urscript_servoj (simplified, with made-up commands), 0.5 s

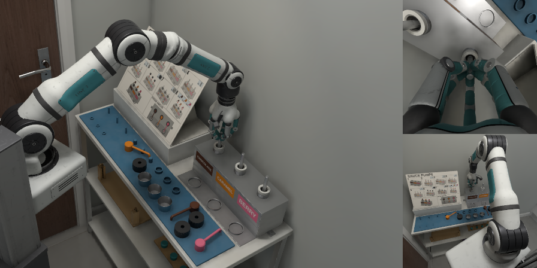R joints 25 48 76 0 56 -77, 648 -275 199, 0 0 -100, 62 79 0, 12, tips 0 -13 145, 13 -4 146, 8 11 146, -8 11 145, -13 -4 147. Torso joints 735. Base. Camera -564 -906 1330, 66 39 -64, 57 -82 9
servoj([0.4379, 0.8455, 1.3206, -0.0004, 0.9742, -1.3415])
rq_move(236)
set_thumb([0.000, -0.013, 0.145])
set_index([0.013, -0.004, 0.146])
set_middle([0.008, 0.011, 0.146])
set_ring([-0.008, 0.011, 0.145])
set_little([-0.013, -0.004, 0.147])
set_torso([0.735])
set_base([0.000, 0.000, 0.0000])

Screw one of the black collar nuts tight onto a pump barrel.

servoj([0.4718, 0.7182, 1.4398, -0.0008, 0.9797, -1.3925])
rq_move(195)
set_thumb([0.000, -0.028, 0.147])
set_index([0.027, -0.009, 0.147])
set_middle([0.016, 0.023, 0.147])
set_ring([-0.017, 0.024, 0.147])
set_little([-0.027, -0.009, 0.147])
